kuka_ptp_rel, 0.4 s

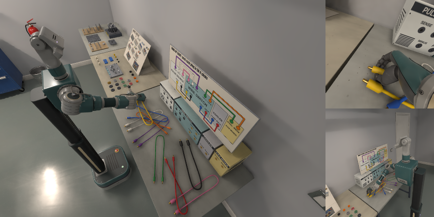R joints 64 -1 -119 66 -163 45 -50, 548 186 867, 7 37 -93, 99 -10 3, 17, tips 15 31 124, 23 64 125, 6 63 125, -10 41 57, -22 41 52. Torso joints 886. Base. Camera 222 -870 1979, 31 57 -76, 88 -48 1

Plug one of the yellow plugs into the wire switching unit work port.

PTP_REL {A1 2.06, A2 2.12, A3 0.32, A4 3.76, A5 0.84, A6 1.03, A7 -0.37}
GRIP(2.3)
SET_ring({ring_x -0.9, ring_y 2.5, ring_z -1.2})
SET_little({little_x -0.3, little_y 0.9, little_z -1.0})
